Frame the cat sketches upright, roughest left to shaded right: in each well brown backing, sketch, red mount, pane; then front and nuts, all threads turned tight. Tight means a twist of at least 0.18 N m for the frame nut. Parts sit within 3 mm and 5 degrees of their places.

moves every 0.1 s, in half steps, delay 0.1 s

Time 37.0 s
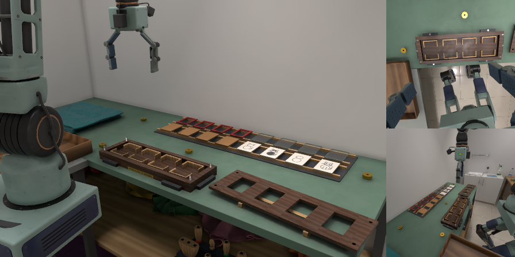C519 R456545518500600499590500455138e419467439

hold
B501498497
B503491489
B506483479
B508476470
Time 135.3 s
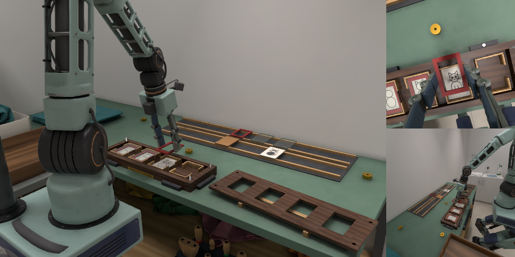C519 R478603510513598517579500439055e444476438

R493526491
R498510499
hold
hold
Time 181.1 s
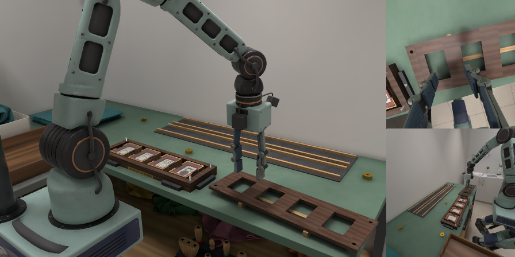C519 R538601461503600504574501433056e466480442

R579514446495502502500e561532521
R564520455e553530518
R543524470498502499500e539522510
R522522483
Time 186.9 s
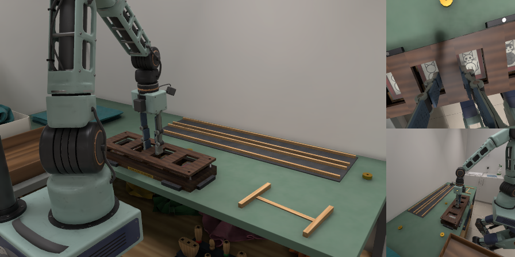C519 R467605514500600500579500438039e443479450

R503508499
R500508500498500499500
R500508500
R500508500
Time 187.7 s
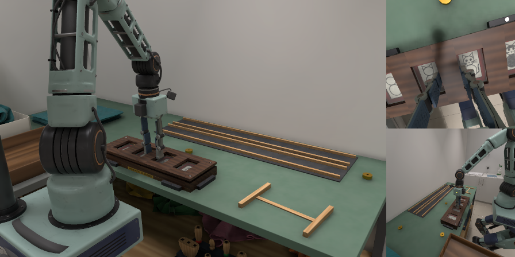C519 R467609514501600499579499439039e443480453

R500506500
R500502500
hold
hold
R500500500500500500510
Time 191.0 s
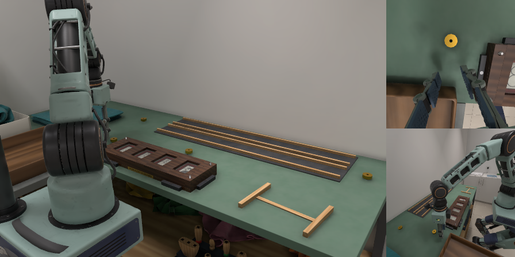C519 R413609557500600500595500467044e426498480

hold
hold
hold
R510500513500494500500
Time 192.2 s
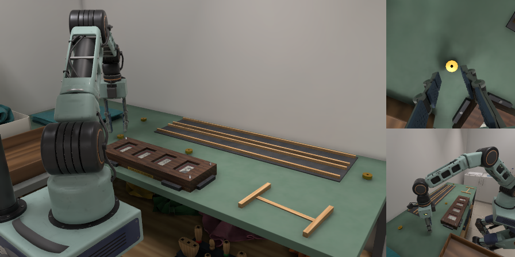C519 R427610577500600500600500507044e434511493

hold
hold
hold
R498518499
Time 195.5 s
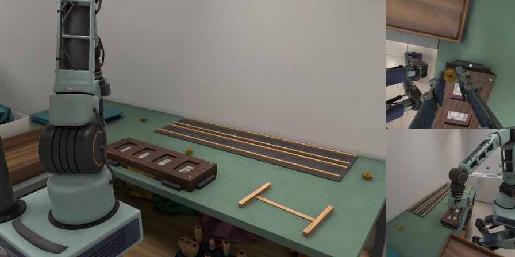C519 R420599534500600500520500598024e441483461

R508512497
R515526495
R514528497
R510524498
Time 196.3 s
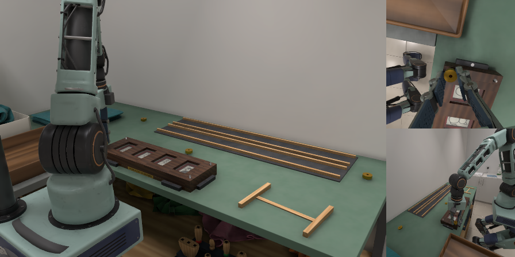C519 R423606533500600500520500598024e442485464

R500504500
hold
hold
R500502500500514500505
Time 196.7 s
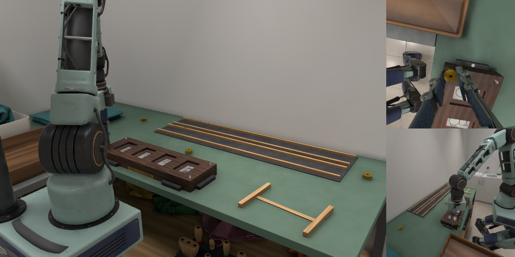C519 R423607533500600500520500598024e442485464

R500502500500534500500
R500502500500564500500
R500502500499588502500
R500502500499598502500
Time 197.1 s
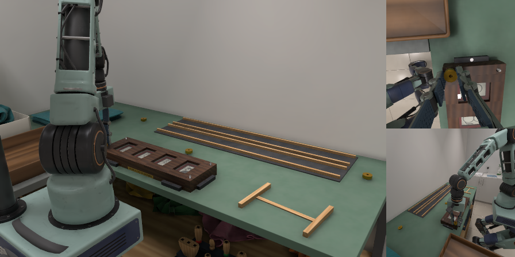C519 R423607533500600500553500585025e440485464

R500502500500600500500
R500502500500600500500
R500502500500600500500
R500502500499600502500
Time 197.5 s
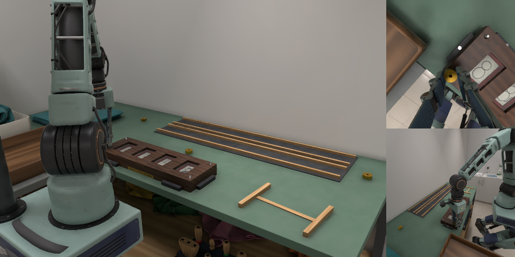C519 R423607533500600500597500525025e436485463

R500502500499602502500
R500502500500600500500e473500497
R500502500500600500500
R500502500500600500500
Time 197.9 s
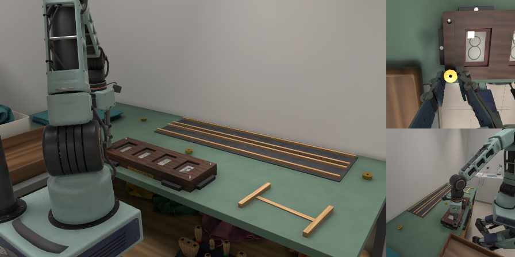C519 R423607533500600500587500451025e431485463

R500504500499600502500
R500504500499600502500
R500504500500600500500
R500504500500600500500
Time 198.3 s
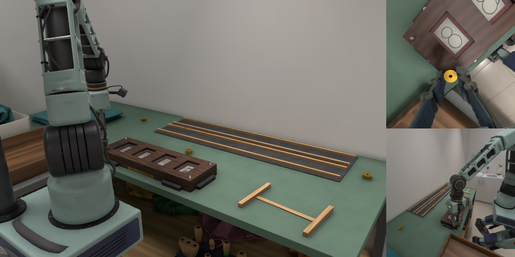C519 R423607533500600500537500407025e427485462

R500504500500600500500
R500504500500600500500
R500504500499600502500
R500504500499598502500
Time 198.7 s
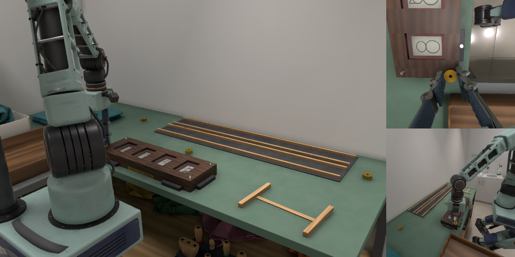C519 R423607533500600500454500411025e423485462

R500504500500596500500
R500504500498582499500
R500504500498556499513
R500504500500510500500
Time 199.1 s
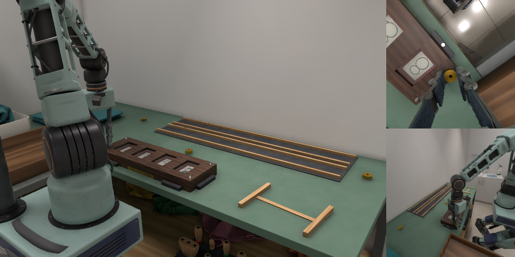C519 R423607533500600500409500458025e418486461

R500502500500464500500
R500498500500426500500
R500500500500402500500
R500500500501396498500
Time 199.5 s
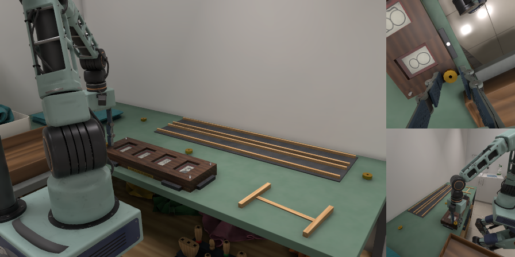C519 R423607533500600500429500430038e420486462

R500500500501394498500e517496501
R500500500500394500500
R500500500500396500500
R502498501500394500500
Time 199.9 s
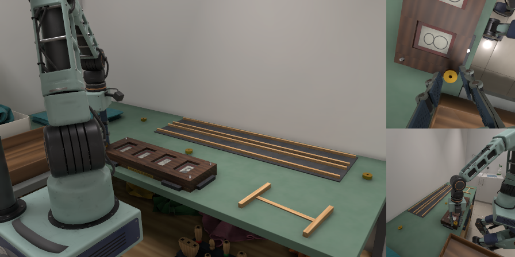C519 R423607533500600500502500400038e424485462

R500498500500394500500
R500500500500396500500
R500500500500396500500
R500500500501394498500
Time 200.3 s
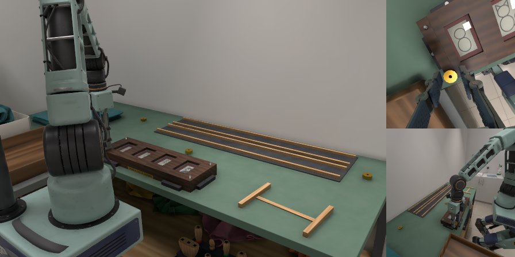C519 R423607533500600500573500432038e429485463

R500500500501396498500
R500500500500394500500
R500500500500394500500
R500500500500396500500
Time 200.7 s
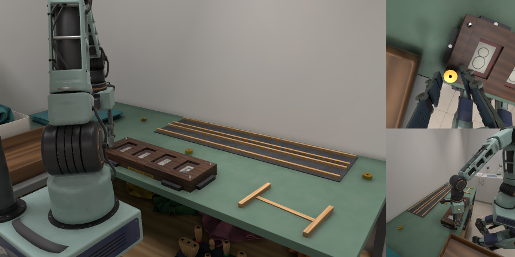C519 R423607533500600500600500505038e434485463

R500500500500394500500
R500500500501394498500e512502503
R500500500501396498500
R498500499500396500500
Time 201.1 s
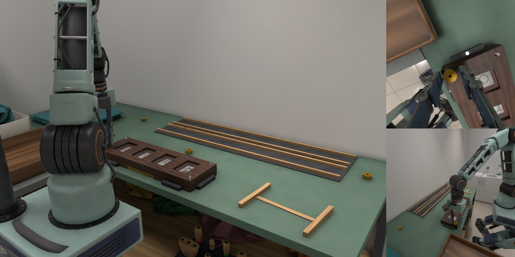C519 R423607533500600500565500576038e438485464

R502500501500394500500
R500500500501394498500
R500500500501394498500
R500500500500394500500
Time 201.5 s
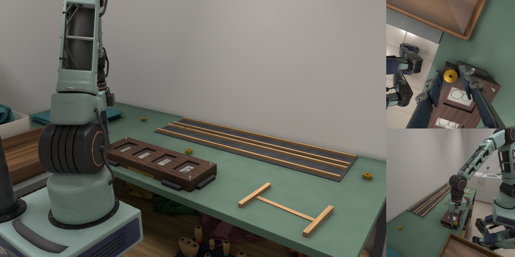C519 R423607533500600500491500600038e443485465

R500500500500394500500
R500500500501396498500
R500500500501400498483
R500500500500420500500
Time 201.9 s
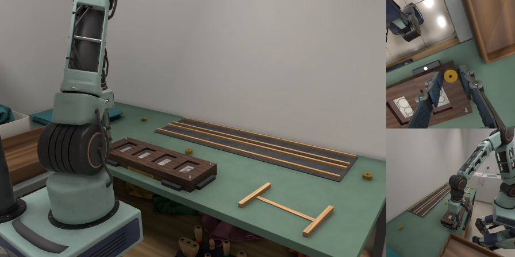C519 R423607533500600500428500570038e448486466

R500500500500442500500
R500500500500470500500
R500500500500490500500
hold
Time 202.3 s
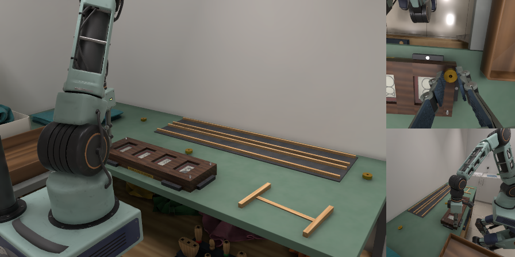C519 R423607533500600500405500531025e452487467

R500500500500500500495
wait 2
R500500500500548500500
R500500500499594502500
R500500500499608502500
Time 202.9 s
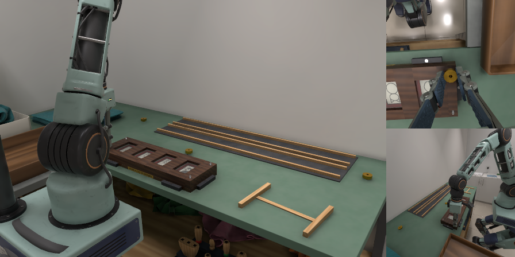C519 R423607533500600500415500553024e451487467

R500500500500608500500
R500500500500610500500
R500500500499610502500e468494493
R500500500499608502500
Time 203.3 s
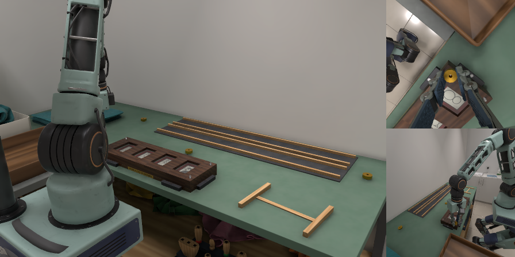C519 R423607533500600500482500598024e445486465

R500500500500608500500
R500500500500610500500
R500500500500610500500
R500500500499608502500
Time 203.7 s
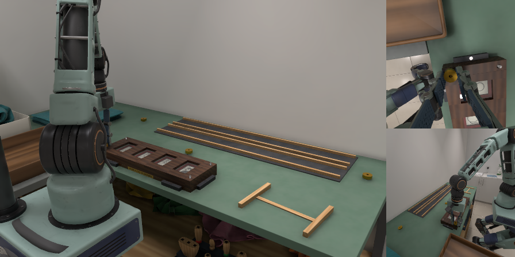C519 R423607533500600501560500580024e439485464

R500500500499610502500
R500500500499610502500
R500500500499610502500
R500500500499608502500
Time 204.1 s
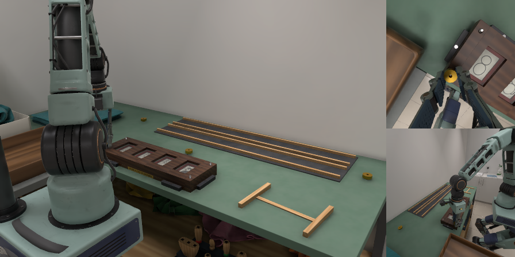C519 R423607533500600500600500508024e435485463

R500500500499608502500
R500500500499610502500
R500500500500610500500
R500500500500608500500
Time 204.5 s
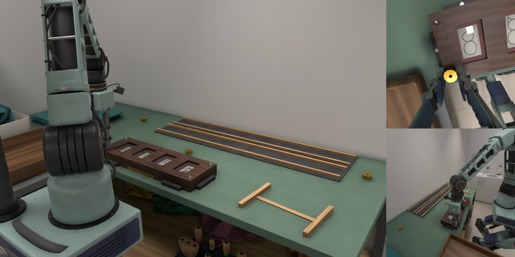C519 R423607533500600500573500432024e430485463

R500500500499608502500
R500500500499610502500
R500500500500610500500
R500502500500610500500e469506496
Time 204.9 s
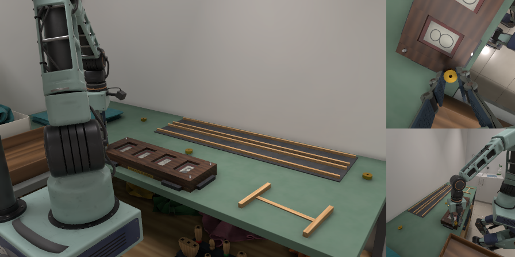C519 R423607533500600500510500400024e426485462

R500502500500608500500
R500502500498608499500
R501502498499606502500
R501502498500586500500
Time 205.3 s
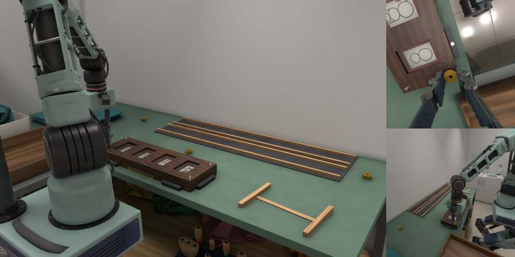C519 R423607533500600500433500426024e420486462

R501502498500558500513
R500500500498510499500
R500500500500464500500
R500500500500426500500
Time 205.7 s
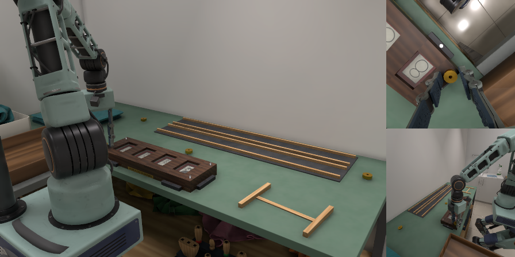C519 R423607533500600500410500456037e417487461

R500500500500404500500
R501498503501396498500
R500500500501394498500
R500500500500394500500
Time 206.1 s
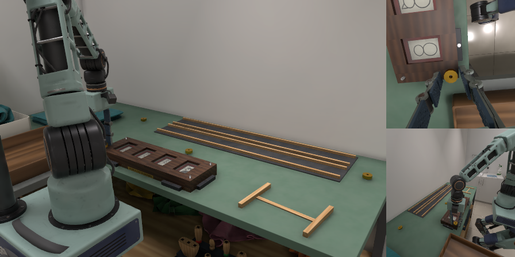C519 R423607533500600500462500408038e422486462

R500500500500394500500
R500500500500394500500
R500500500500394500500
R500498500500396500500
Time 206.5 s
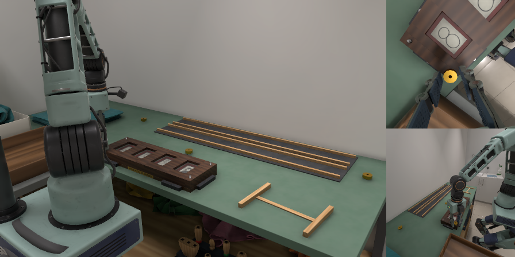C519 R423608533500600500541500409038e427485463

R500498500501396498500
R500500500501394498500
R500502500500396500500
R500500500500394500500
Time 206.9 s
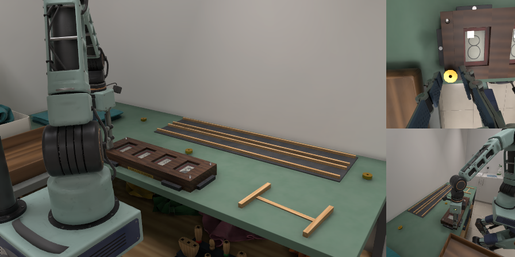C519 R423608533500600500594500466038e432485463

R500500500500394500500
R500500500500394500500e514500504
R500500500501394498500
R500500500501394498500
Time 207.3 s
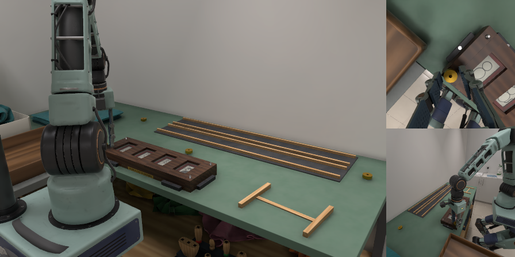C519 R423608533500600500594500535038e436485464

R500500500500396500500
R502500501500396500500
R500500500501396498500
R500500500501394498500
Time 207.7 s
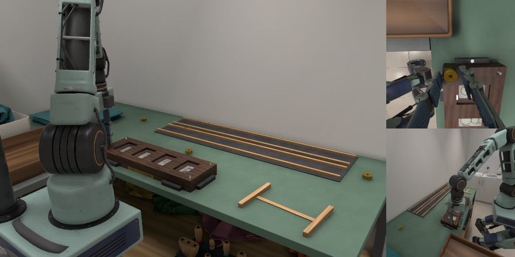C519 R423608533500600500531500595038e440485464

R500500500500394500500
R500500500500396500500
R500500500501394498500
R500500500501394498500
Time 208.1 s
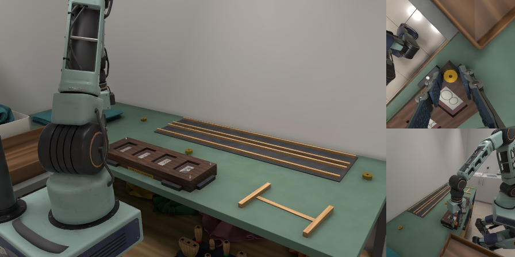C519 R423608533500600500452500588038e445486465

R500500500500400500484
R500500500500418500500
R500500500500442500500
R500500500500470500500
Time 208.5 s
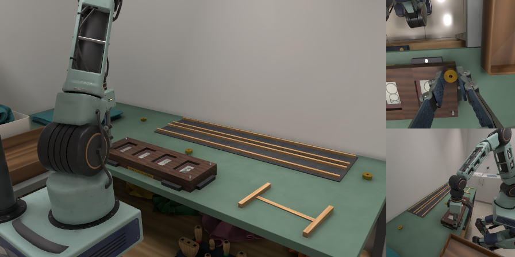C519 R423608533500600500410500543026e451487467

R500500500500492500494
hold
hold
R500500500500546500500
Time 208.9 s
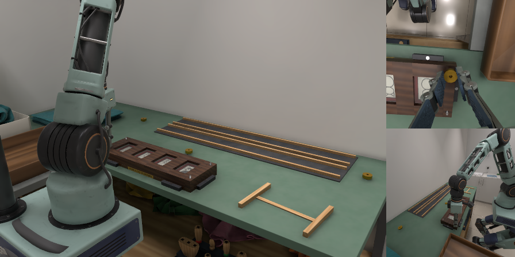C519 R423608533500600500405500531024e452487467

R500500500500592500500
R500500500500608500500
R500500500499610502500
R500500500499608502500e468494493
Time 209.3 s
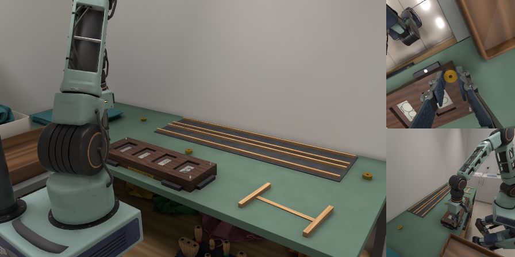C519 R423608533500600500443500582024e448486466

R500500500500608500500
R500500500500610500500
R500500500499610502500
R500500500499610502500
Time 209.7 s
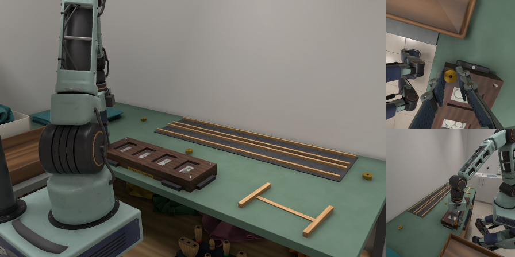C519 R423608533500600500513500599024e442485465

R500500500500610500500
R500500500500610500500
R500500500499608502500
R500500500499610502500
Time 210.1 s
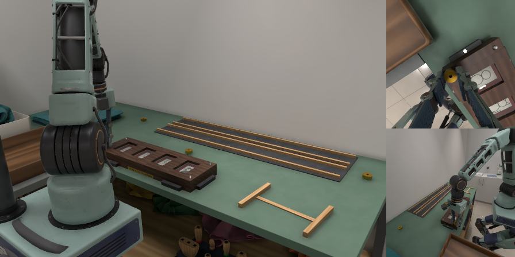C519 R423608533500600501588500548024e437485464

R500500500499608502500
R500500500499608502500
R500500500499610502500
R500500500499610502500
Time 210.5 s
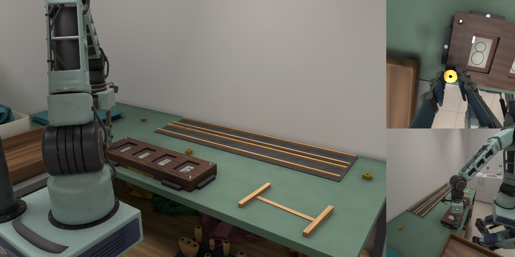C519 R423608533500600500595500468024e433485463

R500500500500608500500
R500500500500610500500
R500500500499610502500
R500500500499610502500e471502497
